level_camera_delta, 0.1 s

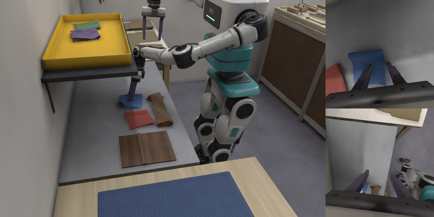R -57 499 1474, -7 99 -12, 97 10 20, 80. L -167 739 1210, -24 97 -7, -10 4 99, 56. Base. Camera 756, 1 56 83, 100 -1 0

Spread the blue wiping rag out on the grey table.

R500500500 L500501496499500499486 B500500500
